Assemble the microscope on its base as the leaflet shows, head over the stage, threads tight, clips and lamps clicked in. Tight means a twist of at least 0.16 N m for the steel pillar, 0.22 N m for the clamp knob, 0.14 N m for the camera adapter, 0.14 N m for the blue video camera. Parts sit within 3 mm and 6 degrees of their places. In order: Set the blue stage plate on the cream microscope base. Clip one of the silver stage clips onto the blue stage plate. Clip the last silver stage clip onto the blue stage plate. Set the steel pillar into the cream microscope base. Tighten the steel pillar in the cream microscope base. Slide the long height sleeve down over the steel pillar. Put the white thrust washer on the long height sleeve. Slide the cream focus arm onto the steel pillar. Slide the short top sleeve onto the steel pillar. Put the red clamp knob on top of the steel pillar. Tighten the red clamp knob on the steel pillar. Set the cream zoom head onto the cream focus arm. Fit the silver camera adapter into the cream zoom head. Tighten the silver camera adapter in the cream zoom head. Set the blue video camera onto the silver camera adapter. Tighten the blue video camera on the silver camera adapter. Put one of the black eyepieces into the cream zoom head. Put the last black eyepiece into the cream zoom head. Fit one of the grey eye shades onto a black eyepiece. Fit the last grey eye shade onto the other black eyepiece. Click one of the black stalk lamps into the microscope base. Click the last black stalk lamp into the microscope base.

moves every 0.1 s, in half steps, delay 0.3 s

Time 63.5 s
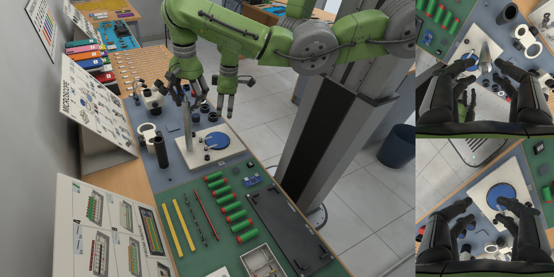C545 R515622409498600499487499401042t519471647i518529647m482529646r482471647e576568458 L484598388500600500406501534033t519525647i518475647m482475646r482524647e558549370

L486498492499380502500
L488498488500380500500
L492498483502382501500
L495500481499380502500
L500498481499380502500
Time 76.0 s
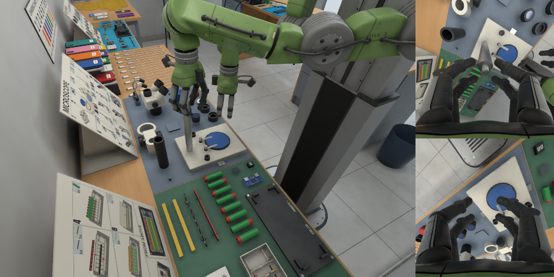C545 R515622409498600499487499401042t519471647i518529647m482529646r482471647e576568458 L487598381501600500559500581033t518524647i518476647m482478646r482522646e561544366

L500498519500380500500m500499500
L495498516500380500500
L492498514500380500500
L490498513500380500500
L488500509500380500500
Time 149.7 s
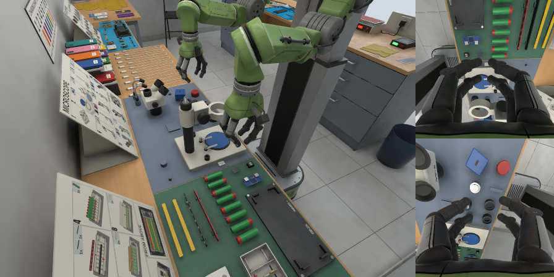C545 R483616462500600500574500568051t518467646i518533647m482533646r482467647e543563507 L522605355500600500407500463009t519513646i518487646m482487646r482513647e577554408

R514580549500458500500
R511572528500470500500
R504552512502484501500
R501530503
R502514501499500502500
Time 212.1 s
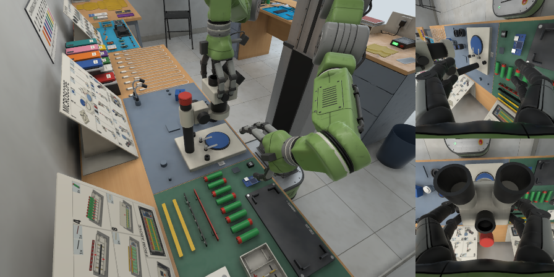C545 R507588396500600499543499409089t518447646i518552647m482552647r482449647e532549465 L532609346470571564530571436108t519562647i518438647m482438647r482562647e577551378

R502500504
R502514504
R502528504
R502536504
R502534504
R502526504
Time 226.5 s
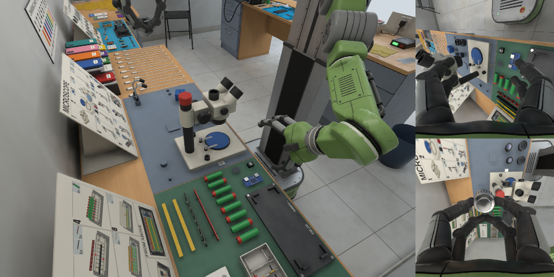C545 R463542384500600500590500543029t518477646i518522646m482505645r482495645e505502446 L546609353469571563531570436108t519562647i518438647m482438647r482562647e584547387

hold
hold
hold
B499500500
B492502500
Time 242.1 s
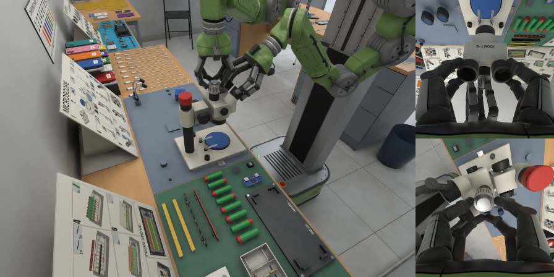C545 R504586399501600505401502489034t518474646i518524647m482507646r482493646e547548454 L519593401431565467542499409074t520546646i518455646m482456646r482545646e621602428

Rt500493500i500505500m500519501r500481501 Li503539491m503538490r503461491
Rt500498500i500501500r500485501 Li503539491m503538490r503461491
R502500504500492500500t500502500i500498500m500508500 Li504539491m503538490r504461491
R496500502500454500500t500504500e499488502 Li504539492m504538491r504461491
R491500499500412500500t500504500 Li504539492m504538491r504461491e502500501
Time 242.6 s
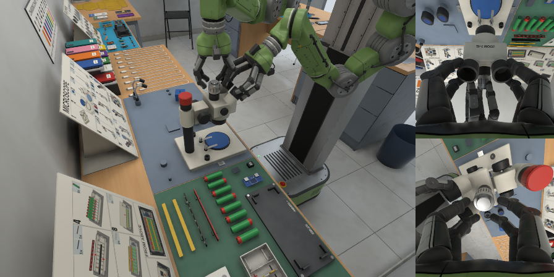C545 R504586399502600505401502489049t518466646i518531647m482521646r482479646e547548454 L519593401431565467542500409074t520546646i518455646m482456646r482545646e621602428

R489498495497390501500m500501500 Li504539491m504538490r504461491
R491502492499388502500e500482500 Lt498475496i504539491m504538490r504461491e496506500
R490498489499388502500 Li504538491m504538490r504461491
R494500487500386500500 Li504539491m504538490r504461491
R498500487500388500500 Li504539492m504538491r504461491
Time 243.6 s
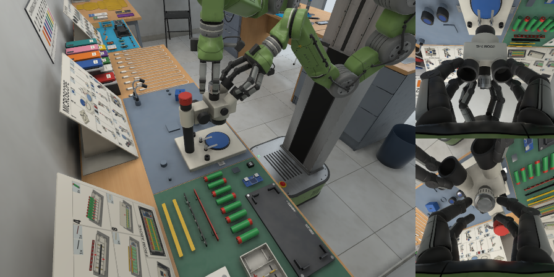C545 R500587393495600501513502401042t518471646i518529647m482529647r482471647e547540454 L519593401431565467542500409074t520546646i518455646m482456646r482545646e621602428

R516498493498388499500e503504502 Li504539492m504538491r504461491
R518498497497388501500e503506502 Li504539492m504538491r504461491
R518498502499388502500e502504504 Li504539492m504538491r504461491
R520500505500386500500e503504502 Li505539491m504538490r505461491
R518498509500386500500e501504503 Li505539492m505538491r505461491
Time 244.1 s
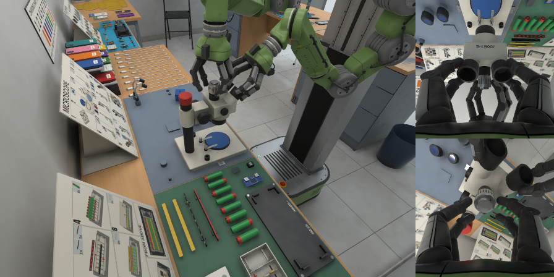C545 R503587390497600496592501461042t518471646i518529647m482529647r482471647e549539455 L519593401431565467542500409074t520546646i518455646m482456646r482545646e621603428

R517498511500386500500e501504503 Li505539492m505538491r505461491
R515498514500386500500e501502503 Li505539492m505538491r505461491
R511498516500386500500e498498503 Li505539492m505538491r505461491
R510500518500388500500e498500503 Li505539492m505538491r505461491
R507498519498386499500e498500503 Lt497475496i505539491m505538490r505461491
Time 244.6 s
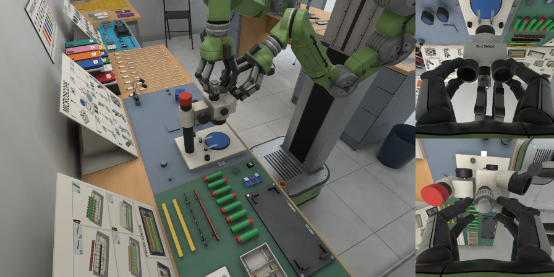C545 R507587391502600495580501559042t518471646i518529647m482529647r482471647e549540456 L519593401431565467542500409074t520546646i518455646m482456646r482545646e621603428

R502498520497386501500e494498501 Li505539491m505538490r505461491
R499498521499386502500e494496501 Li505539492m505538491r505461491
R496498518500386500500e494496499 Li505539492m505538491r505461491
R495498516500396500500t500503500i500497500m500497500r500503500e492492497 Li505539492m505538491r505461491
R495498511500434500500t500505500i500495500m500495500r500505500e496490500 Li505539492m505538491r505461491
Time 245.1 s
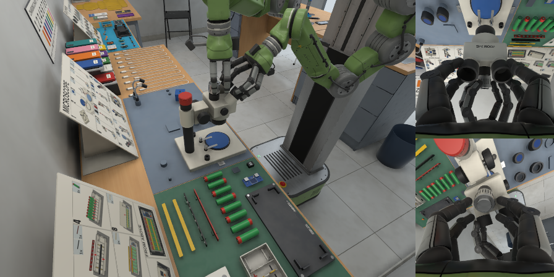C545 R509587395506600498489502599042t518471646i518529647m482529647r482471647e549540457 L519593401431565467542500409075t519546646i518455646m482456646r482545646e621602428

R499498506500474500500t500505500i500495500r500505500e497494498 Li505539492m505538491r505461491
Rt500505500i500495500m500495500r500505500 Li505539492m505538491r505461491
Rt500499500i500495500m500495500r500505500 Li505539492m505538491r505461491
R502498504t500505498i500493498m500494498r500506498 Li505539492m505538491r505461491
Rt500515495i500480493m500482493r500519493 Li505539492m505538491r505461491
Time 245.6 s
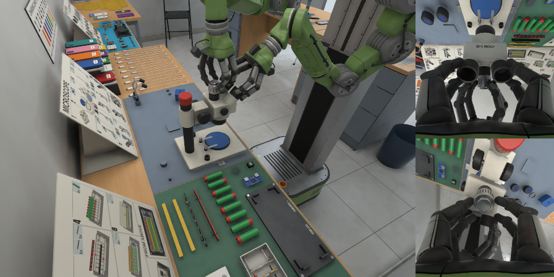C545 R507587397506600503426502568034t518475647i518525647m482525646r482475647e549539457 L519593401431565467542500409075t519546646i518455646m482456646r482545646e621602428

Rt500524491i500469486m500472487r500528486 Li505539492m505538491r505461491
R503498502500508500500t500525490i500467484m500475488r500526487 Li505539492m505538491r505461491
R507498497500548500500i500467485m500485493r500515493 Li505539492m505538491r505461491
R510498492500592500500t500521492i500471488m500490496r500510496 Li505539492m505538491r505461491
R509498489500614500500t500519494i500474490m500493498r500507498e497526493 Li505539492m505538491r505461491
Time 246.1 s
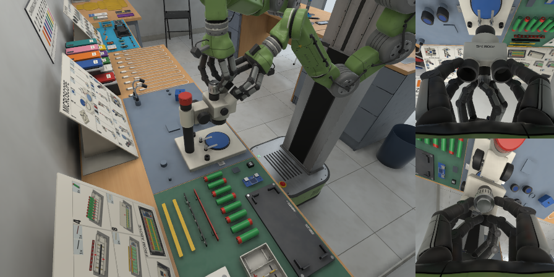C545 R507587397506600503427502568030t518477646i518522646m482507640r482494640e549539457 L519593401431565467542500409075t519546646i518455646m482456646r482545646e621602428

R506500487500620500500t500517494i500476491m500495498r500505498e500518496 Li505539492m505538491r505461491
R502500485500620500500t501515495i500479493m500497499r500503499e496522491 Li505539492m505538491r505461491e496502500
R498500485500620500500t501513496i500481494m500499500r500501500 Li505539492m505538491r505461491
R494500487500620500500t501512497i500483495m500501501r500499501 Li505539492m505538491r505461491
R490502489501620498500t500511497i500484495m500502501r500498501 Li505539492m505538491r505461491
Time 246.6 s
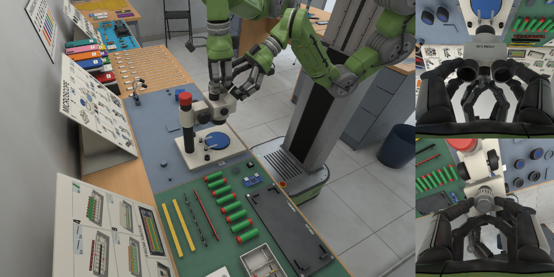C545 R509587394506600498495502600029t518477646i518523646m482506641r482495641e549544456 L519593401431565467542500409075t519546646i518455646m482456646r482545646e621603428

R488502493501620498500t500510498i500485496m500503501r500497501 Li505539492m505538491r505461491
R486502496500620500500t500508498i500487496m500504501r500496501 Li506539492m505538491r505461491
R484502499500618500500t500507498i500488497m500504501r500496501 Li506539492m505538491r506461491
R483502504500620500500t500506498i500490497m500504501r500496501 Li506539492m506538491r506461491
R484502507501620498500m500503501r500497501 Li506539492m506538491r506461491
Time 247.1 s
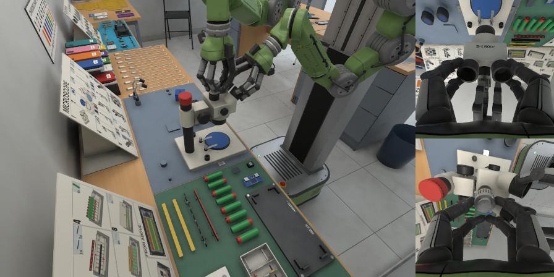C545 R507587390502600494587501550030t518477647i518523647m482509643r482492643e548550453 L519593401431565467542500409075t519546646i518455646m482456646r482545646e621602428

R486502510501620498500t500507498i500488496m500501500r500499500 Li506539492m506538491r506461491
R487500513500618500500t500510497i500484495m500496499r500504499 Li506539492m506538491r506461491
R489500517500618500500t500512497i500482495m500494498r500506498 Li506539492m506538491r506461491
R493500519500618500500t500512496i500482494m500494498r500506498 Li506539492m506538491r506461491
R496500521500620500500i500483495m500497499r500503499 Li506539492m506538491r506461491
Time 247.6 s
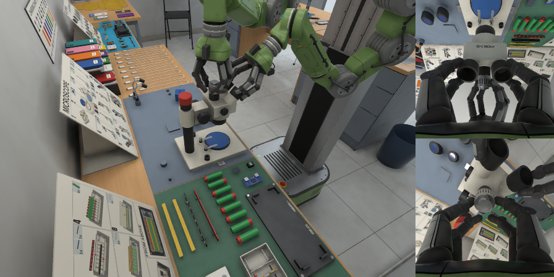C545 R502587390497600496584501445031t518477647i518524647m482514644r482488644e546550452 L519593401431565467542500409075t519546646i518455646m482456646r482545646e621602428

R501500522500620500500t500510497i500485495m500501500r500499500 Li506539492m506538491r506461491
R503500521500620500500t500508497i500487496m500503501r500497501 Li506539492m506538491r506461491
R506500520501620498500t500508498i500488497m500504502r500496502 Li506539492m506538491r506461491
R512500519501620498500 Li506539492m506538491r506461491
R514500518502618501500t500511497i500486496m500499500r500501500 Li506539492m506538491r506461491
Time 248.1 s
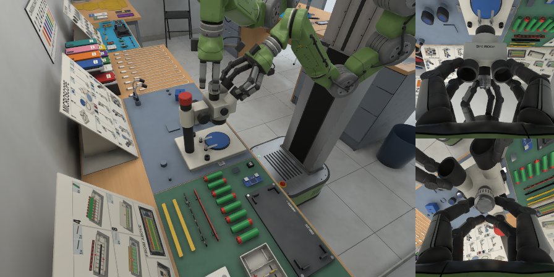C545 R500587394495600502490501401030t518477647i518523647m482508642r482493642e546551452 L519593401431565467542500409075t519546646i518455646m482456646r482545646e621602428

R517500515502620501500t500508497i500490497m500499499r500501499 Li506539492m506538491r506461491
R520500510500620500500t500502499i500496499 Li506539491m506538490r506461491
R519500507501612498500t500499500i500501500m500501500r500499500 Li506539491m506538490r506461491
R513500506501570498500t500499500i500501500m500503501r500497501 Li506539492m506538491r506461491
R505498503500526500500t500498500i500501500m500503501r500497501 Li506539492m506538491r506461491
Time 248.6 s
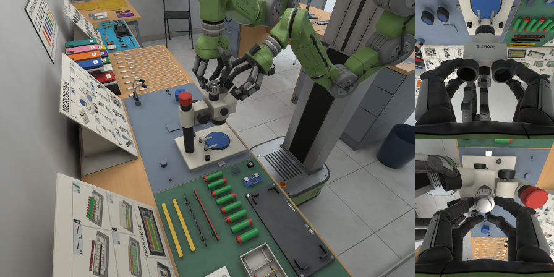C545 R503587398500600505407502463030t518476647i518523647m482511643r482490643e546549454 L519593401431565467542500409075t519546646i518455646m482456646r482545646e621602428

Rt500497500i500502500m500504501r500496501 Li506539492m506538491r506461491
Rt500494500i500505500m500509501r500491501 Li506539491m506538490r506461491
Ri500505500m500513502r500486502 Li506539491m506538490r506461491
Rt500499500i500503500m500512502r500487502 Li506539492m506538491r506461491
R501498506500490500500m500508502r500491502 Li506539492m506538491r506461491
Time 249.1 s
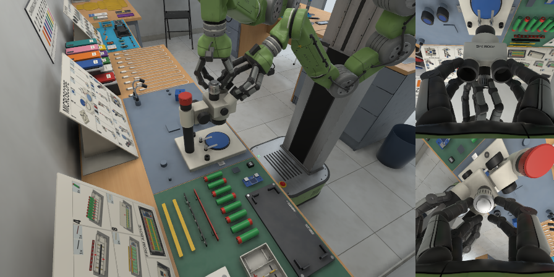C545 R505587398503600505401502516036t518473647i518525647m482513644r482488644e547548455 L519593401431565467542500409075t519546646i518455646m482456646r482545646e621602428

R495498504500450500500m500505501r500495501 Li506539492m506538491r506461491
R489498503500410500500 Li506539492m506538491r506461491
R487498499497390501500 Li506539492m506538491r506461491
R488496497497386501500t501501500r500499500e499478502 Li506539492m506538491r506461491e497500501
R489498495499386502500 Li506539492m506538491r506461491
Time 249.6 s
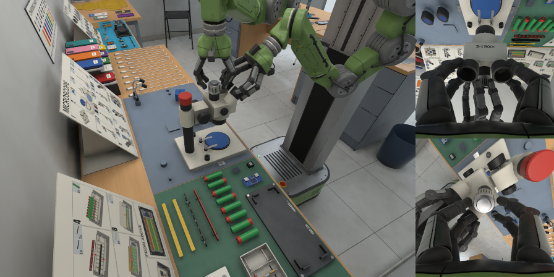C545 R504587399502600506400502501043t518470647i518529647m482527647r482473647e547548455 L519593401431565467542500409075t519546646i518455646m482456646r482545646e621602428

R492496490499388502500 Li506539492m506538491r506461491
R496498488500388500500 Li506539492m506538491r506461491
R497496486500386500500 Li506539492m506538491r506461491
R501498487499388502500 Li506539492m506538491r506461491
R504498486497388501500 Li506539492m506538491r506461491
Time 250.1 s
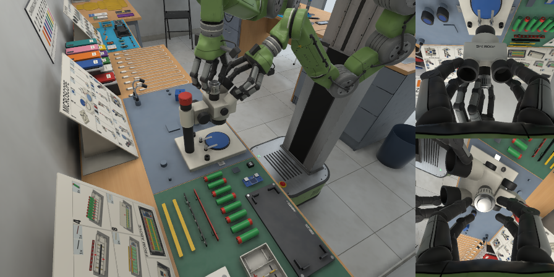C545 R501587397497600504448502415042t519471647i518529647m482529647r482471647e547543455 L519593401431565467542500409075t519546646i518455646m482456646r482545646e621602428

R507498488498388499500 Li506539492m506538491r506461491
R511496490499388502500e504494500 Li506539492m506538491r506461491
R515498491499386502500e504504500 Li506539492m506538491r506461491
R516500493500386500500e504504500 Li506539492m506538491r506461491
R517500496500386500500e502502501 Li506539492m506538491r506461491
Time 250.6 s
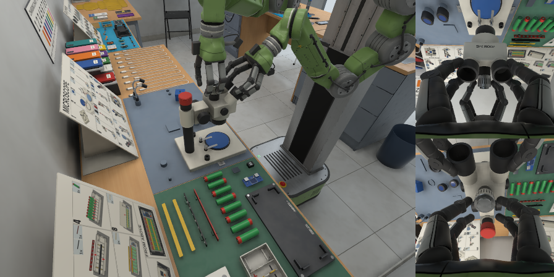C545 R500587392496600499547501412042t519471647i518529647m482529647r482471647e548539454 L519593401431565467542500409075t519546646i518455646m482456646r482545646e621602428

R519498500500386500500e502504504 Li506539492m506538491r506461491
R520498503498388499500e502504504 Li506539492m506538491r506461491
R517498506498388499500e500504504 Li506539492m506538491r506461491
R516500512500388500500e500506504 Li507539492m506538491r506461491
R515498514499386502500e501502506 Li507539492m506538491r506461491
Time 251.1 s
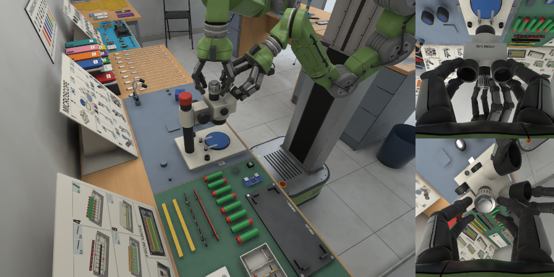C545 R504587390499600495600501497042t519471647i518529647m482529647r482471647e549540455 L519593401431565467542500409075t519546646i518455646m482456646r482545646e621603428

R514498516499386502500e498500503 Li507539492m506538491r507461491
R510498518500386500500e496500502 Li507539492m507538491r507461491
R506498520500386500500e494500501 Li507539492m507538491r507461491
R503498521500386500500e496496502 Li507539492m507538491r507461491
R502498520500386500500e494494501 Li507539492m507538491r507461491
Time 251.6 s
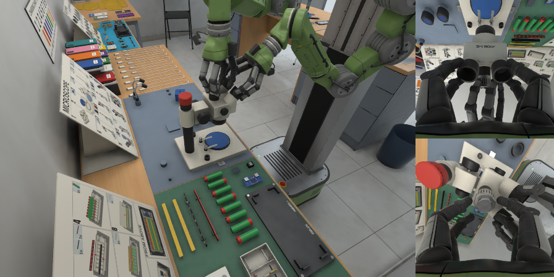C545 R508587392504600495554502584042t519471647i518529647m482529647r482471647e550541456 L519593401431565467542500409075t519546646i518455646m482456646r482545646e621602428

R498498518500398500500t500504500i500496500m500497500r500503500e494496501 Li507539492m507538491r507461491
R498500511500436500500t500506500i500494500m500495500r500505500e496498500 Li507539492m507538491r507461491
Rt500506500m500495500r500505500e496498500 Li507539492m507538491r507461491
R502498504t500503500i500494500m500495500r500505500 Li507539492m507538491r507461491
Rt500500499i500499500m500495500r500505500 Li507539492m507538491r507461491
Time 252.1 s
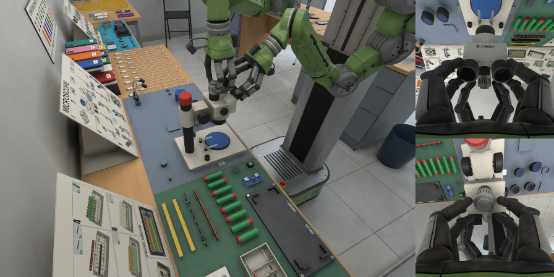C545 R508587396506600501457502590041t519472647i518529647m482528647r482472647e549540457 L519593401431565467542500409075t519546646i518455646m482456646r482545646e621602428

Rt500508498i500490497m500492498r500508498 Li507539492m507538491r507461491
Rt500518494i500477491m500481492r500520492 Li507539492m507538491r507461491
Rt500525490i500467485m500472486r500528486 Li507539492m507538491r507461491
R503498502500510500500t499523490i500469486m500480490r500520490 Li507539492m507538491r507461491
R505498496500550500500t499520493i500473489m500493498r500507498 Li507539492m507538491r507461491
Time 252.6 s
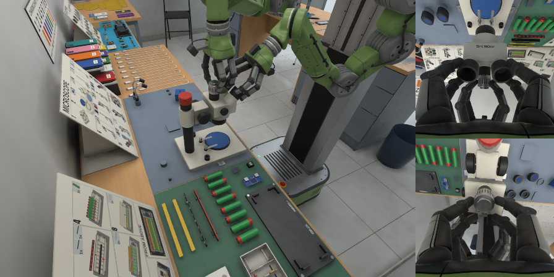C545 R508587396506600502448502585033t519475647i518524647m482520646r482480646e549540457 L519593401431565467542500409075t519546646i518455646m482456646r482545646e621602428

R505498492500592500500t500517494i500477491m500497499r500503499 Li507539492m507538491r507461491
R505498489500610500500t500515495i500479492m500499500r500501500 Li507539492m507538491r507461491
R501498487500612500500t500513495i500481493m500501500r500499500 Li507539492m507538491r507461491
R498500487500614500500t500512496i500483494m500502501r500498501 Li507539492m507538491r507461491
R496500488500614500500i500484495m500502501r500497501 Li507539492m507538491r507461491
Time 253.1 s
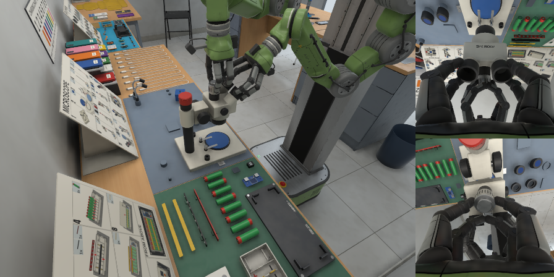C545 R509587395506600500480502598030t518477646i518523646m482506641r482494641e549543456 L519593401431565467542500409075t519546646i518455646m482456646r482545646e621602428

R492500490500614500500t501511497m500502501 Li507539492m507538491r507461491
R488500493500614500500 Li507539492m507538491r507461491
R487500494500614500500 Li507539492m507538491r507461491
R487500499500612500500 Li507539492m507538491r507461491
R486500503500612500500 Li507539492m507538491r507461491
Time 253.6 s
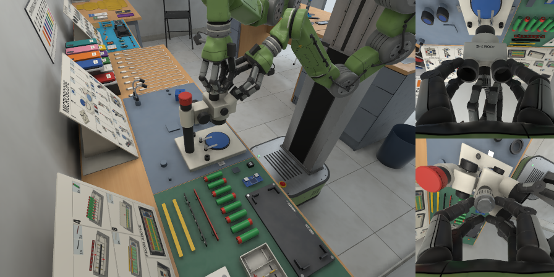C545 R507587391503600495574501567030t518477646i518524647m482509642r482491642e548549454 L519593401431565467542500409075t519546646i518455646m482456646r482545646e621602428

R485500505500614500500 Li507539492m507538491r507461491
R485500509501614498500 Li507539492m507538491r507461491
R487500513500614500500 Li507539492m507538491r507461491
R490500515500614500500 Li507539492m507538491r507461491
R492500516500614500500 Li507539492m507538491r507461491
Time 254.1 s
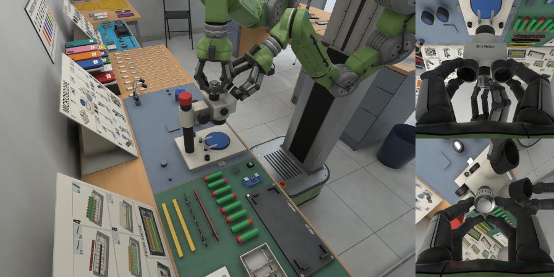C545 R503587390497600495595501470030t519477647i518524647m482509642r482490642e547551452 L519593401431565467542500409075t519546646i518455646m482456646r482545646e621602428

R496500518500614500500 Li507539492m507538491r507461491
R499500521500614500500 Li507539492m507538491r507461491
R502500520500612500500 Li507539492m507538491r507461491
R506500520500614500500 Li507539491m507538490r507461490
R509500520500614500500 Li507539491m507538490r507461490
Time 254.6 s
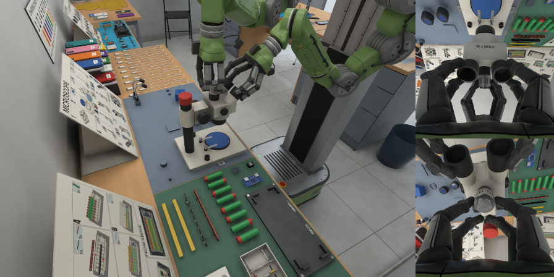C545 R500587393495600500521501402030t519477647i518524647m482509642r482490642e546550452 L519593401431565467542500409075t519546646i518455646m482456646r482545646e621602428

R511500516500614500500 Li507539492m507538491r507461491
R514498516501614498500i500485495 Li507539492m507538491r507461491
R518498513501614498500t500508497i500490497 Li507539492m507538491r507461491
R518500509500614500500t500503499i500497499 Li507539491m507538490r507461490
R517498506500604500500t500499500i500501500 Li507539491m507538490r507461490
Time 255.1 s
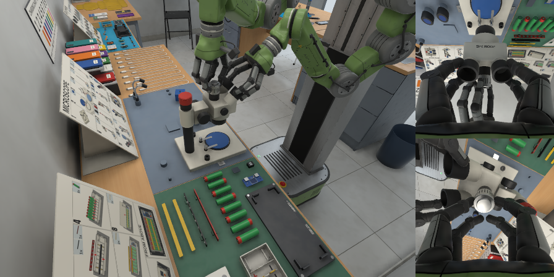C545 R501587397498600505427502432030t519476647i518523646m482509642r482490642e546551453 L519593401431565467542500409075t519546646i518455646m482456646r482545646e621602428

R513498506500564500500t500499500i500501500m500502500r500498500 Li507539492m507538491r507461491
Rt500498500i500502500m500503500r500497500 Li508539492m507538491r507461491
Rt500498500i500502500m500504500r500496500 Li508539492m507538491r507461491
Rt500495500i500506500m500510502r500490502 Li508539491m507538490r508461490
Rt500497500i500504500m500513503r500487503 Li508539491m507538490r508461490
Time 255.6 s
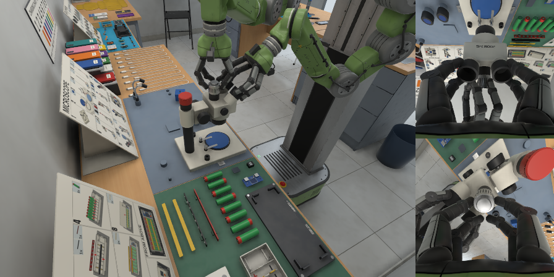C545 R505587399503600505401502515034t519475647i518524646m482510642r482490642e547549455 L519593401431565467542500409075t519546646i518455646m482456646r482545646e621602428

Ri500502500m500513504r500488504 Li508539492m508538491r508461491
R501498503500486500500r500491503 Li508539492m508538491r508461491
R493498503500444500500m500505502 Li508539492m508538491r508461491
R487498502500406500500 Li508539491m508538490r508461490
R486498500499390502500m500502500r500498500 Li508539491m508538490r508461490
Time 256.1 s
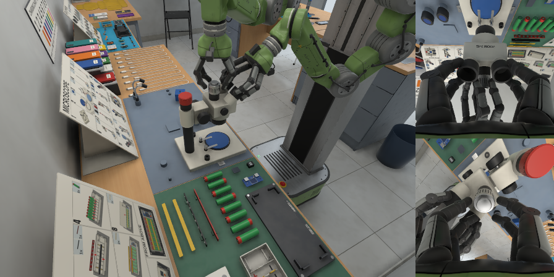C545 R505587399503600505401502516043t519470647i518529647m482523645r482477645e547549455 L519593401431565467542500409075t519546646i518455646m482456646r482545646e621602428

R488496497497388501500 Li508539492m508538491r508461491
R490496494500386500500e500476500 Li508539492m508538491r508461491e498502499
R492496490499386502500 Li508539491m508538490r508461490
R496498488499388502500 Li508539491m508538490r508461490
R498500487500388500500 Li508539491m508538490r508461490
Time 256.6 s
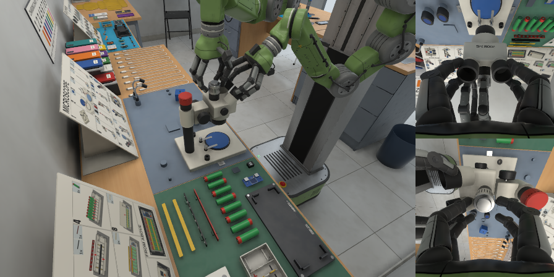C545 R502587398499600505419502441043t519470647i518529647m482528647r482471647e547546455 L519593401431565467542500409075t519546646i518455646m482456646r482545646e621602428

R501496487500388500500 Li508539492m508538491r508461491
R504498486497386501500 Li508539492m508538491r508461491
R508498486497386501500 Li508539491m508538490r508461490
R512498489499386502500 Li508539491m508538490r508461490
R514498492500388500500e501500498 Li508539491m508538490r508461490
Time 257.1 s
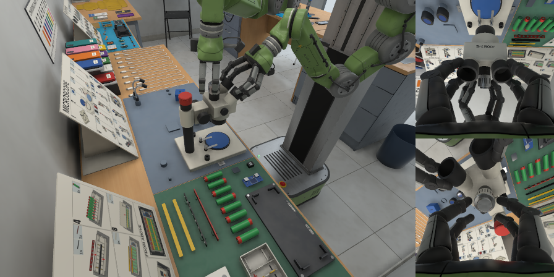C545 R500587394495600502510502401043t519470647i518529647m482529647r482471647e547541454 L519593401431565467542500409075t519546646i518455646m482456646r482545646e621602428

R517498496500388500500e498508499 Li508539492m508538491r508461491
R518496497497388501500e499506502 Li508539491m508538490r508461490
R519498500499386502500e501504503 Li508539491m508538490r508461490
R518500504500386500500e499500502 Li508539491m508538490r508461490
R519500507500386500500e499502502 Li508539491m508538490r508461490
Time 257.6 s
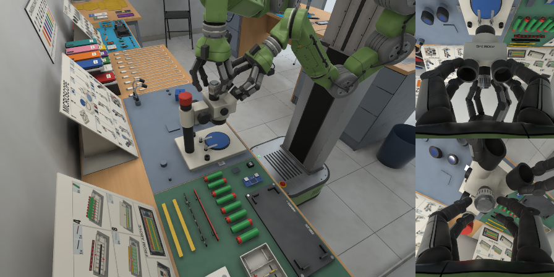C545 R502587390497600496591501458043t519470647i518529647m482529647r482471647e548540454 L519593401431565467542500409075t519546646i518455646m482456646r482545646e621603428

R517498511499388502500e498504503 Li508539491m508538490r508461490
R515498514499386502500e498502503 Li508539491m508538490r508461491
R513498517500386500500e500494504 Li508539491m508538490r508461491e500500500
R509498520500386500500e496494502 Li508539491m508538490r508461490
R506500520500386500500e496496502 Li508539491m508538490r508461490e498502499
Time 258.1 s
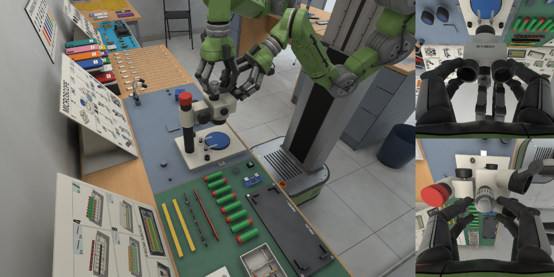C545 R507587390502600494582502557043t519470647i518529647m482529647r482471647e550541456 L519593401431565467542500409075t519546646i518455646m482456646r482545646e621602428

R503498518500388500500e494498501 Li508539491m508538490r508461490
R500498519500388500500e493498500 Li508539491m508538490r508461491
R497498517500400500500t500505500i500496500m500496500r500504500e493498500 Li508539491m508538490r508461491
R500498512500442500500t500506500i500495500m500495500r500505500e496498500 Li508539491m508538490r508461490
R501498506500480500500t500506500i500495500m500495500r500505500e496498500 Li508539491m508538490r508461490
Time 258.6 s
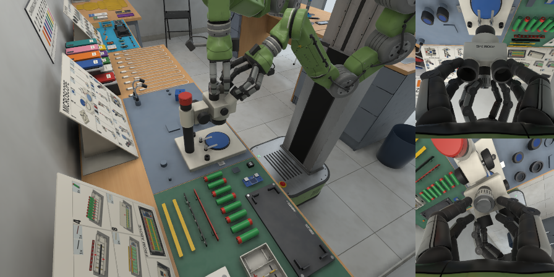C545 R509587394506600499491502600043t519470647i518529647m482529647r482471647e550541457 L519593401431565467542500409075t519546646i518455646m482456646r482545646e621603428

Rt500506500i500495500m500495500r500505500 Li508539491m508538490r508461490
Rt500500499i500499500m500495500r500505500 Li508539491m508538490r508461490
Rm500495500r500505500 Li508539491m508538490r508461490
Rm500495500r500505500 Li508539491m508538490r508461490
Rm500495500r500505500 Li508539491m508538490r508461491
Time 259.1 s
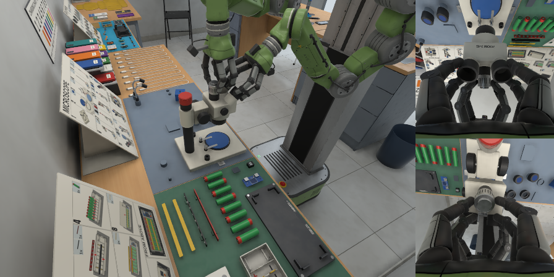C545 R508587396506600502447502585033t519476647i518525647m482523647r482476647e549540457 L519593401431565467542500409075t519546646i518455646m482456646r482545646e621602428

R502498504m500495500r500505500 Li508539491m508538490r508461491
Rt499500500m500495500r500505500 Li508539491m508538490r508461490
Rm500495500r500505500 Li508539491m508538490r508461490
Rm500495500r500505500 Li508539491m508538490r508461490
Rm500495500r500505500 Li509539491m508538490r508461490
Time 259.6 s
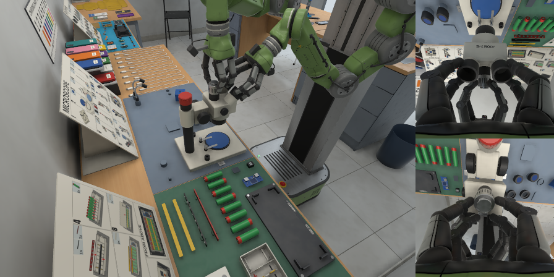C545 R508587396506600502447502585034t519475646i518525647m482516647r482484647e549540457 L519593401431565467542500409075t519546646i518455646m482456646r482545646e621603428

Rm500495500r500505500 Li509539491m508538490r508461490
Rm500495500r500505500 Li509539491m508538490r509461490
Ri500498499r500504499 Li509539491m508538490r509461490
Rt501511497i500484495m500486493r500514493 Li509539491m508538490r509461490
Rt501520493i500471488m500475484r500525484 Li509539491m509538490r509461490
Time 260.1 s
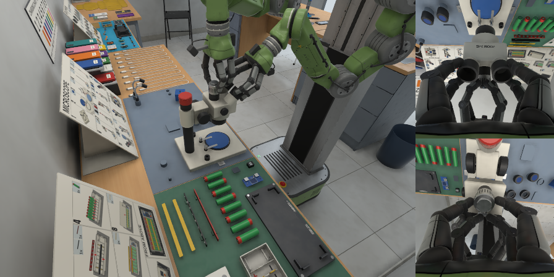C545 R508587396506600502447502585034t518474646i518525647m482509647r482491647e549540457 L519593401431565467542500409075t519546646i518455646m482456646r482545646e621603428

R503498502500514500500t500525490i500465483m500469478r500531478 Li509539491m509538490r509461490
R505498496500558500500r500530479 Li509539491m509538490r509461490
R505498489500600500500t500525490i500465484m500469480r500531480 Li509539491m509538490r509461491
R504498486500618500500i500465483 Li509539491m509538490r509461490
R500500486500620500500 Li509539491m509538490r509461490
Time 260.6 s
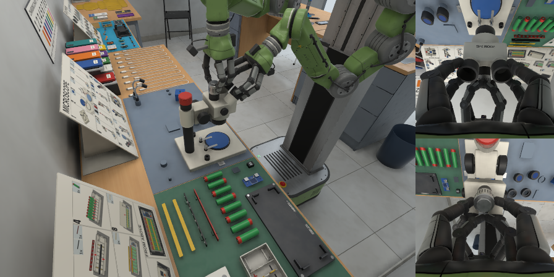C545 R508587396506600501455502589029t518477646i518522646m482505645r482495645e549541457 L519593401431565467542500409075t519546646i518455646m482456646r482545646e621603428

R497500486500620500500 Li509539491m509538490r509461490
R493500489500620500500 Li509539491m509538490r509461490
R489500491500620500500 Li509539491m509538490r509461490
R487500494500620500500 Li509539491m509538490r509461490
R485500498500620500500 Li509539491m509538490r509461490
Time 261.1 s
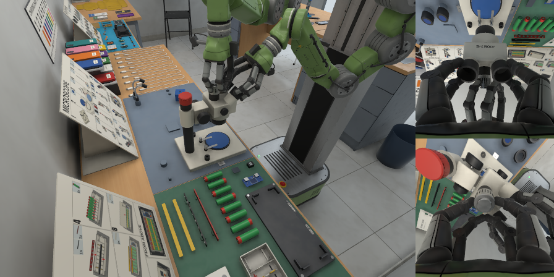C545 R508587391504600495557502582029t518477646i518522646m482505645r482495645e548548455 L519593401431565467542500409075t519546646i518455646m482456646r482545646e621602428

R483500501501620498500 Li509539491m509538490r509461490
R483500504501620498500 Li509539491m509538490r509461491
R485500509500620500500 Li509539491m509538490r509461490
R487500513500620500500 Li509539491m509538490r509461490
R488500516500622500500 Li509539491m509538490r509461490
